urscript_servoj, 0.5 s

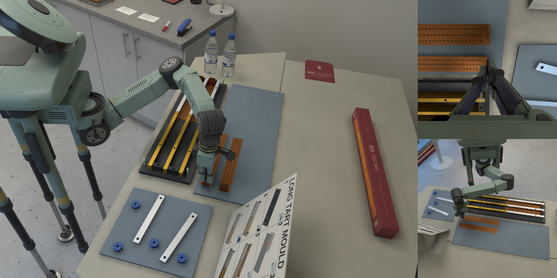R joints -32 113 77 102 65 97 -60, 646 -192 60, 0 0 -100, -26 -97 0, 2. Torso joints 605. Base. Camera 598 -910 933, 5 72 -69, 100 -1 5
servoj([-0.5529, 1.9726, 1.3360, 1.7879, 1.1271, 1.6978, -1.0479])
rq_move(251)
set_torso([0.605])
set_base([0.000, 0.000, 0.0000])

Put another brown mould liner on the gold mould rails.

servoj([-0.6569, 2.0267, 1.1385, 1.8851, 1.0472, 1.7703, -1.1205])
rq_move(255)
